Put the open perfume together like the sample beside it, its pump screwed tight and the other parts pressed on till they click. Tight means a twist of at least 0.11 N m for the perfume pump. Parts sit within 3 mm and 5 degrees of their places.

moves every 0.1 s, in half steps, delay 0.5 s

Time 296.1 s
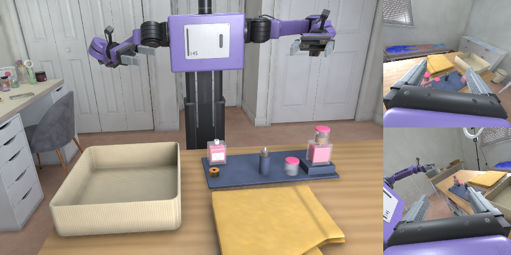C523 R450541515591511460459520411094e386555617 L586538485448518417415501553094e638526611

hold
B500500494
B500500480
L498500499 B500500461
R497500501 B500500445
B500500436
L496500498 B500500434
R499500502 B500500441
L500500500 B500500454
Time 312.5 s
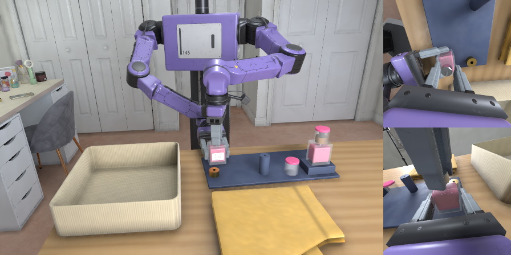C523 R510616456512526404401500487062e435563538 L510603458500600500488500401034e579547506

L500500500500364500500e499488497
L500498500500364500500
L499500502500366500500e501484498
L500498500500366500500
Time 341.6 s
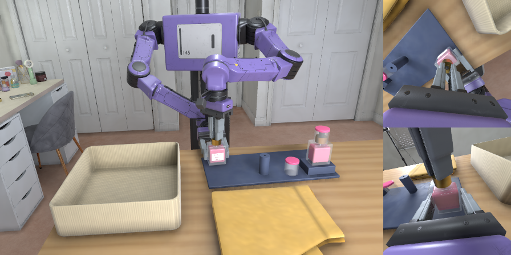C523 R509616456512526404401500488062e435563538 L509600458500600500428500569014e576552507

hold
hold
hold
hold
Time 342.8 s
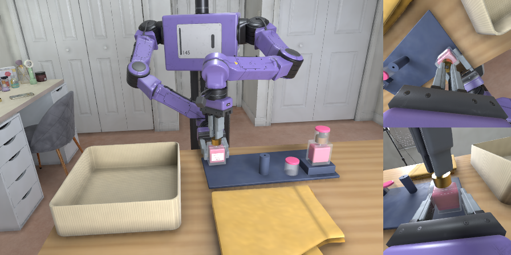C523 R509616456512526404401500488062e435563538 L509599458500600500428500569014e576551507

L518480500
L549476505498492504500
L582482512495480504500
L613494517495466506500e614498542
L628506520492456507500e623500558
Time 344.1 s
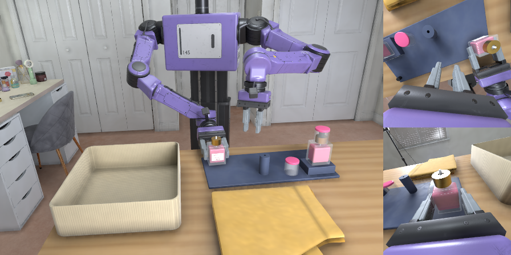C523 R509616456512526404401500487062e435563538 L542597463496599489408500538030e606550520

L628530518487450500500
L616528516488456498500
L589520511492468498500
L561516509495480497500
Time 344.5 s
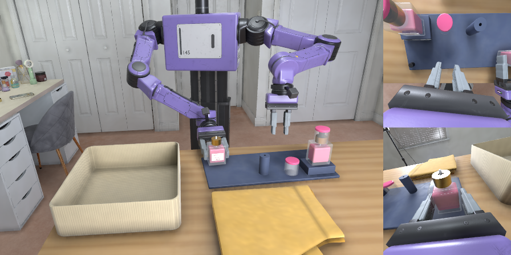C523 R509616456512526404401500488062e435563538 L566602466498598480400500506030e622543536

L532508503
hold
hold
hold
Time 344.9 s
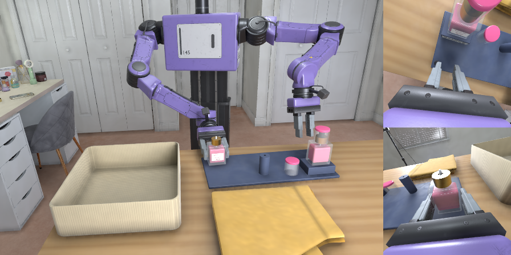C523 R509616456512526404401500488062e435563538 L587607469506596472403499477030e630532550

L498514499
L496528500
L495548502
L496558500
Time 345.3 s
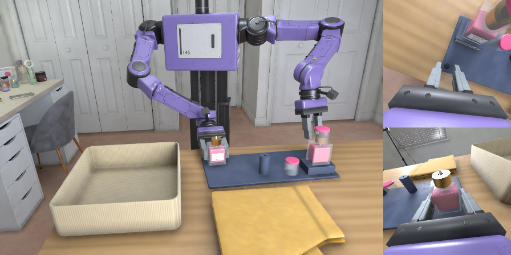C523 R509616456512526404401500488062e435563538 L593608470509595471404500471030e632528553

L497558501
L498546499
L500528500
hold
hold
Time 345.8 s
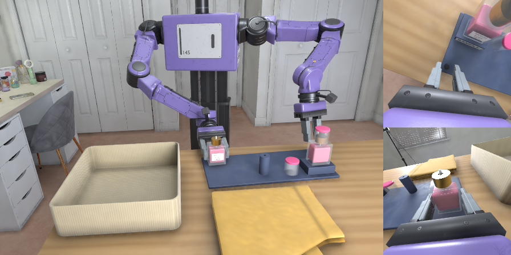C523 R509616456512526404401500488062e435563538 L593612471509595471404500471030e631530552

hold
L500502500500500500470
hold
hold
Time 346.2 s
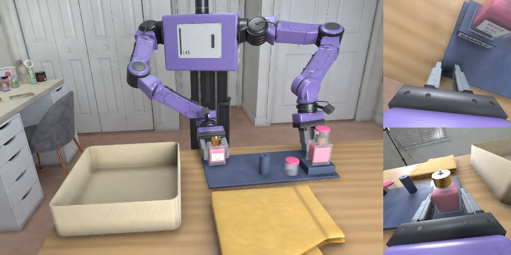C523 R509616456512526404401500488062e435563538 L592621471508595471404500471030e630533550

hold
L498494499
L496482498
L478468495500502500500
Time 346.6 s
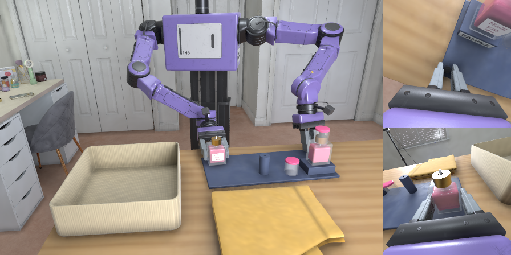C523 R509616456512526404401500488062e435563538 L593621471509595471404500471015e630533550

L446458492500506500500
L407454487502512501500
L383456486502518501500
L371460484500524500500e467552447
L366462484500528500500e458560442
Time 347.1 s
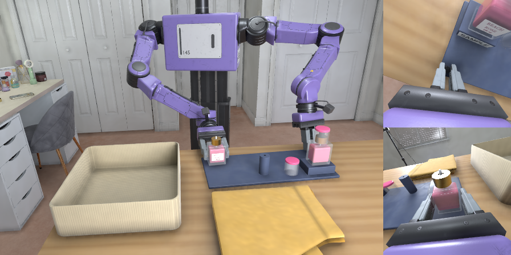C523 R509616456512526404401500488062e435563538 L592619471509595471404500471015e630533550

L363464485500528500500
L363466485500528500500
L363468485500528500500
L363468485500528500500e424544430
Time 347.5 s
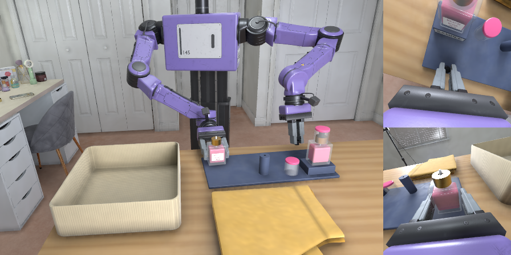C523 R509616456512526404401500488062e435563538 L577612469506595471402500479015e628536546

L363468485500528500500e416540431
L363468485499528502500e410534435
L368470485499528502500e408522438
L376472487499526502500e409514445
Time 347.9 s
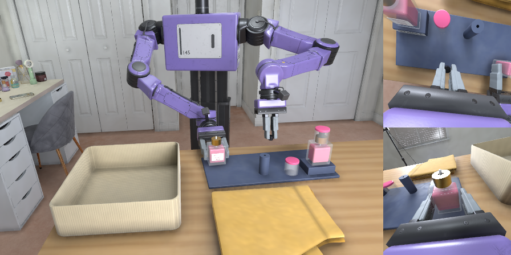C523 R509616456512526404401500488062e435563538 L553605466501595470400500496015e620546535

L397478489500520500500e421508456
L425484492500514500500e439504470
L455490495
L480494496
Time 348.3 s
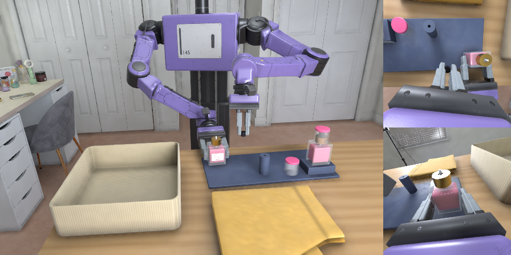C523 R509616456512526404401500488062e435563538 L529600463496595470401500513015e606553522

hold
hold
hold
L499502497
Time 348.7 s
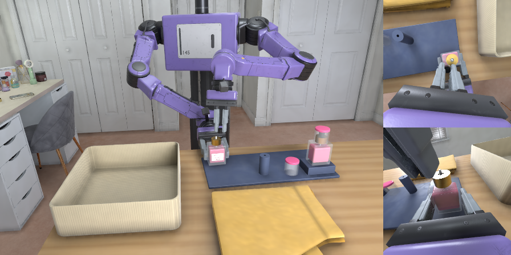C523 R509616456512526404401500488062e435563538 L512596462493596471403500524015e592555514

L497502492
L498504487
L497502485
L497502485
L496502486
L496504486
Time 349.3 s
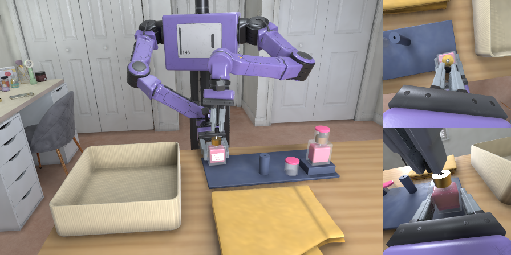C523 R509616456512526404401500488062e435563538 L510595461492595471403500525015e589555513

L497506489
L497506492
L498506495
L499510497
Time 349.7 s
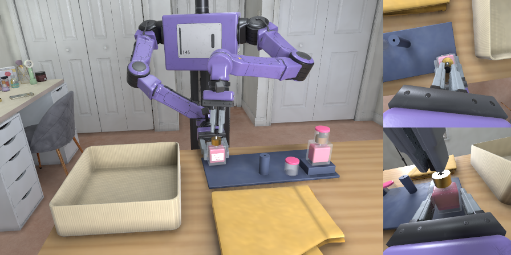C523 R509616456512526404401500488062e435563538 L510595459492595471403500525015e588555512

L501512498
L500516500
L500516500
L500520500e497516505
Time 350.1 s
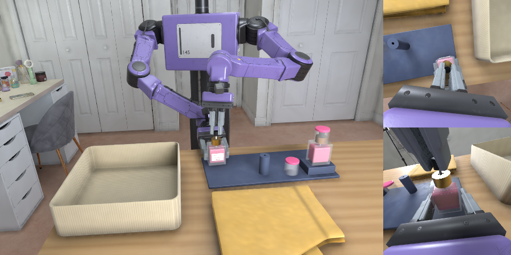C523 R509616456512526404401500488062e435563538 L509596457492595471403500525015e587555512

L500522500e495514504
L500522500503500499500
L500526500
L500532500505500498500
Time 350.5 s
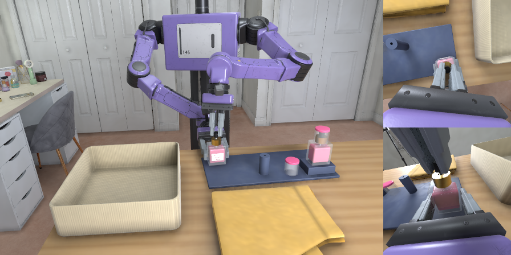C523 R509616456512526404401500488062e435563538 L509597457492595471403500525015e587555512

L500536500
R500504496 L500502496500500500500
L501502498503500499500
hold
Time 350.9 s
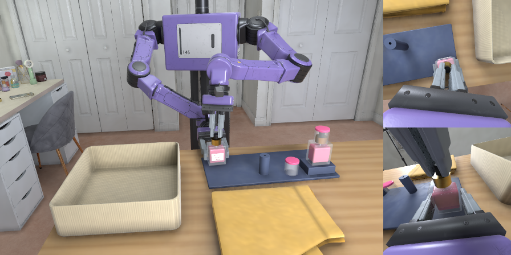C523 R509616456512526404401500488062e435563538 L509598457492595470403500525015e587556513

hold
hold
hold
L500500500503500499500
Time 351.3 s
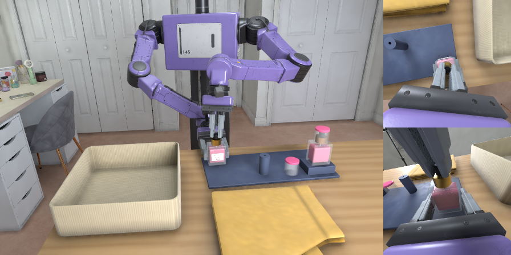C523 R509616456512526404401500488062e435563538 L509599457492595470403500525015e587556513

hold
hold
hold
L500500500500500500539
hold
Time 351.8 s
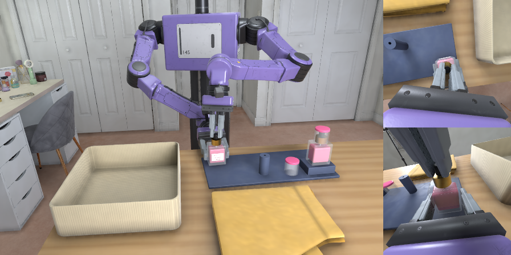C523 R509616455512526404401500488062e435563538 L509599457493595471403500525015e587556512

hold
L501500498
L501498498
L501490498
L504478497
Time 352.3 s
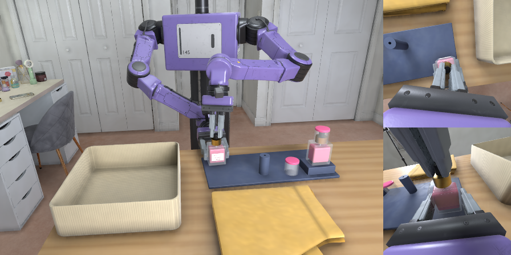C523 R509616455512526404401500488062e435562538 L509599457493596472403500525026e587555512

L521460491499492502500e510486498
L542448481497480501500e524480501
L575460469494456503500e538480509
L600482460493436505500e548484516
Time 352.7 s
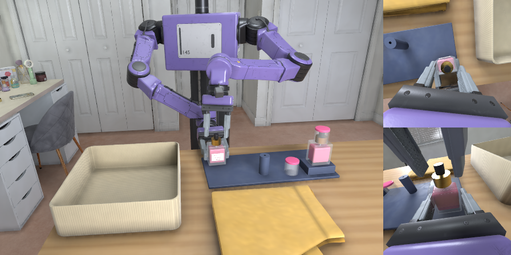C523 R509616455512526404401500488062e435563538 L509598457493596472403500525054e587555512

L616506455491422504500e550490522
L621520455492418503500e542492520
L620532457496416500500e532496517
L619538459498416499500e521496511
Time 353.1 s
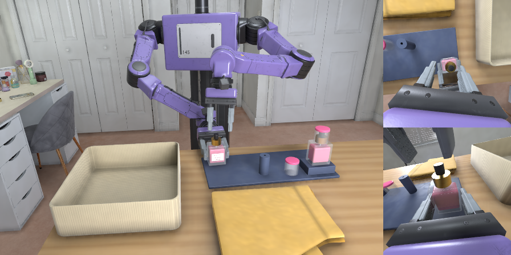C523 R509616455512526404401500488062e435562538 L514591456494595470402500518054e589553512

L618542460501416498500e512498507
L614544463501418498500e504500502
L605542467504424497500e496500498
L591540473505434498500e490498493
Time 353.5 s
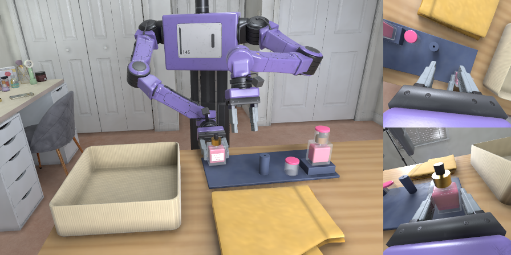C523 R509616455512526404401500488062e435562538 L533592448507594466404497472054e597551515

L568530479505454498500e489502494
L544520485503472499500
L522512493
L508504497500496500500
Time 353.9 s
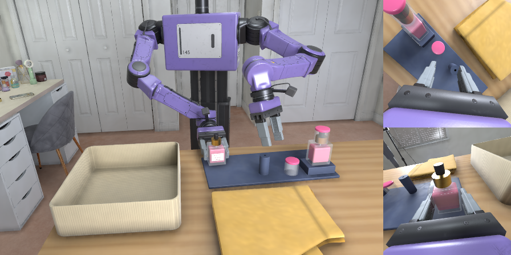C523 R509616455512526404401500488062e435562538 L554599442523594474430497429054e600550517

L503502499
hold
hold
L499514497
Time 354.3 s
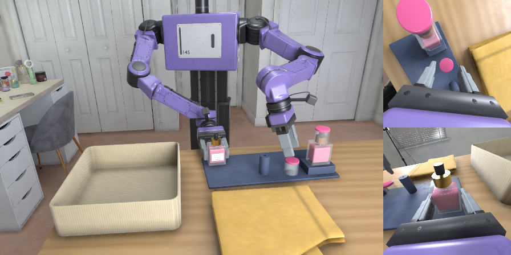C523 R509616455512526404401500488062e435562538 L565604439529594484451500413054e598550516

L499528497
L497546496
L499556497
L499554497
L501546498e490518502
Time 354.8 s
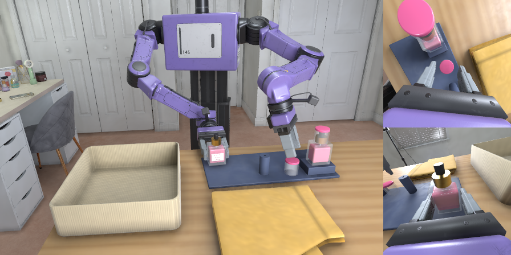C523 R509616455512526404401500488062e435562538 L566604439529594484452500412054e598550516

L501526498e493514501
hold
L500502500
hold
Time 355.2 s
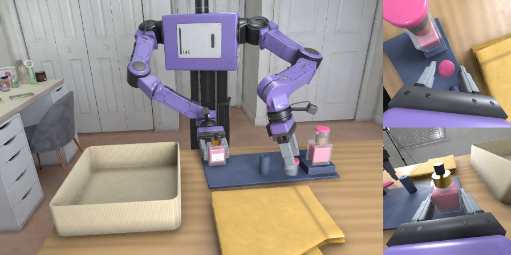C523 R509616455512526404401500488062e435562538 L566612438529594484452500412054e597552516

hold
L501502498501500498460
L501502498501500498460
L499502497500500500460
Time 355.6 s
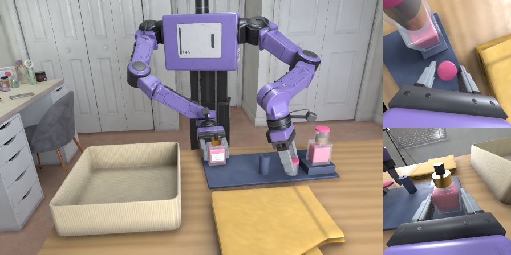C523 R509616455512526404401500488062e435562538 L566617438529594484452500412054e596554516

hold
L500500500
L500500500500500500460
L500498500500500500490
L498488499500500500490
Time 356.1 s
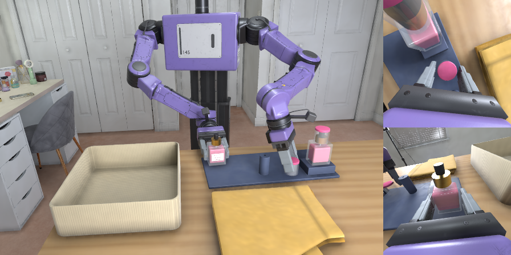C523 R509616455512526404401500488062e435562538 L566617438530594484452500412054e596554516

L496472500500502500490
L486450504500512500500
L473432508500524500500e515482501
L456428515500542500500e519482503
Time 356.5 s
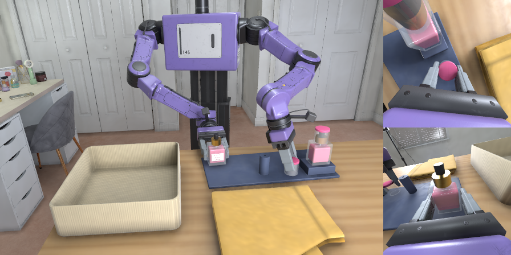C523 R509616455512526404401500488062e435562538 L566617438530594484452500412040e596554516

L446436521503558499500e519488508
L435448525503568499500e519490508
L431456527503570499500e514494507
L426462529500570500500e511496506
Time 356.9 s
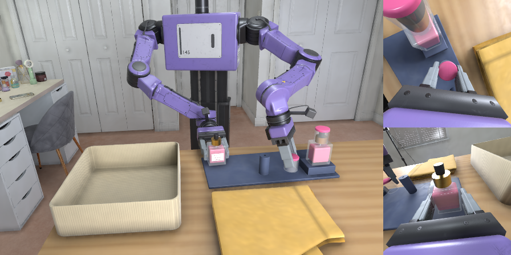C523 R509616455512526404401500488062e435562538 L565612438529594483450500413040e597553516

L423466530500570500500e507498504
L422470532502570501500e504500502
L420472532502570501500e498502499
L419474534502570501500e493502496
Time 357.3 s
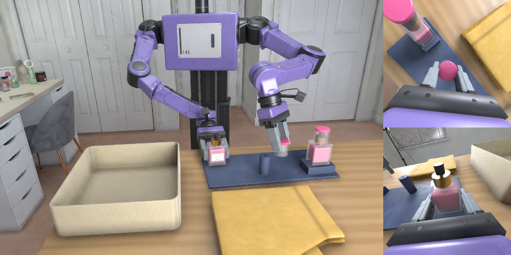C523 R509616455512526404401500488062e435562538 L557601442523594475426500432040e600550517

L418478536500570500500e491504495
L417482538500570500500e488504493
L417486538502572501500e483510493
L417488538502570501500e480510492
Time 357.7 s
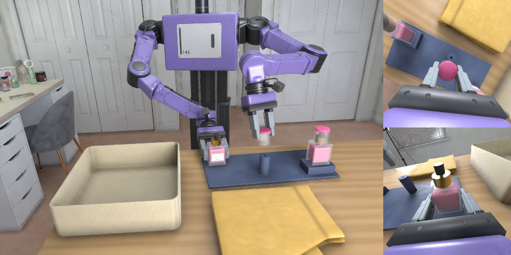C523 R509616455512526404401500488062e435563538 L543594447511594468405501469040e602550518

L421494538502568501500e477514492
L436500532499552502500e479514493
L455508521500534500500
L477508510500516500500
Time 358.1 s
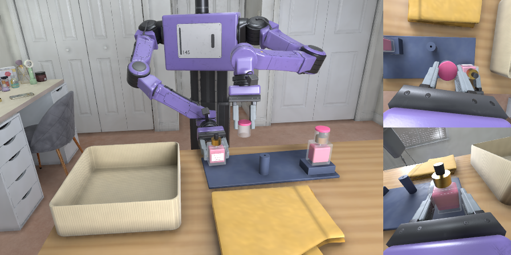C523 R509616455512526404401500488062e435563538 L529590454497594466401501512040e600550517

hold
hold
hold
L493502487491500509500
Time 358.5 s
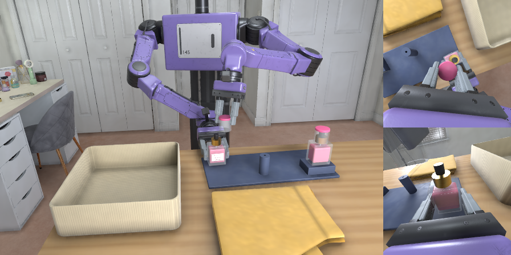C523 R509616455512526404401500488062e435562538 L515588460484594471413501550040e596552515

L485504476482500513500
L485510476477500517500
L490514485479500514500
L497520494485500510500
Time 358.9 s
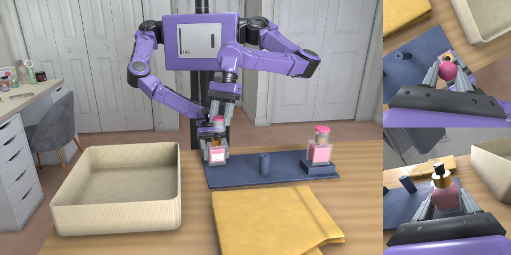C523 R509616455512526404401500488062e435563538 L512589462482594472417501556040e595553515

L497522496
L497522496e499512506
L498516495e494512503
L500510496
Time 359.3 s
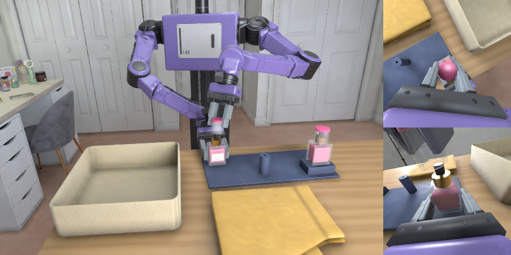C523 R509616455512526404401500488062e435562538 L510590458475590463417500556040e596555517

L501506494
L497504496
L495504502501500498500
L496504500505500496500
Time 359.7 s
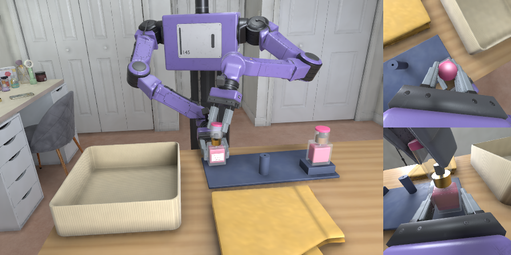C523 R509616455512526404401500488062e435562538 L510594458472587459417500556040e598557519

L499506497511500492500
L498508495520500488500
L497512494524500484500
L497508494521500486500
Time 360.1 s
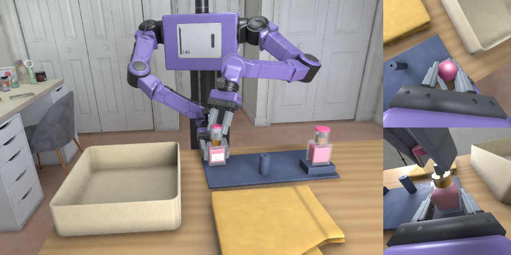C523 R509616455512526404401500488062e435562538 L509595457472587459417500556040e598558519

hold
hold
L500500500
hold
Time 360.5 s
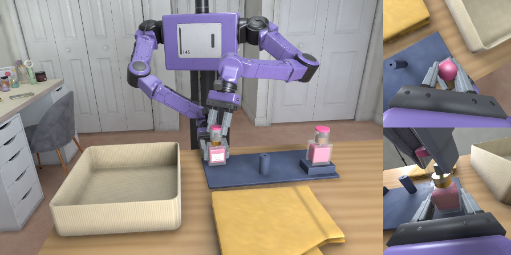C523 R509616455512526404401500488062e435562538 L509596457477591466417500556040e595557517

hold
L500506500
L500510500
L500514500498500499500e499514506
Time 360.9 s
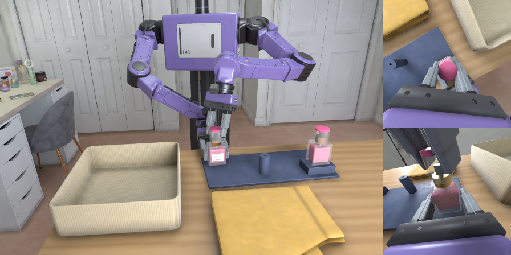C523 R509616455512526404401500488062e435562538 L509596457482594473417500556040e590556514

L501516498e499514506
L500516500
L500516500
L500516500503500499500
L500520500
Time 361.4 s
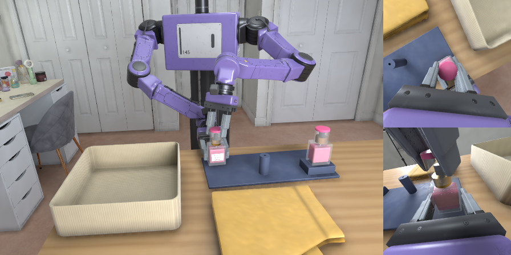C523 R509616455512526404401500488062e435562538 L509597457482594473417500556040e591556514

L502526501
L502530501
L502534501504500497500
L502540501506500497500
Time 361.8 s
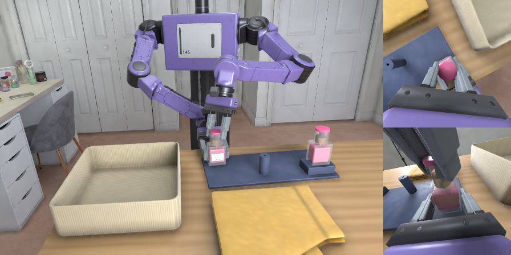C523 R509616455512526404401500488062e435562538 L509599457482594471417501556040e590558515

L500542500
R500504496 L499504497503500499500
hold
hold
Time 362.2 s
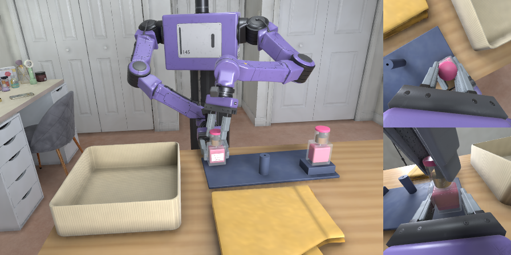C523 R509616455512526404401500488062e435562538 L509599457481594471417501556040e591558515

hold
hold
hold
L500500500504500497500
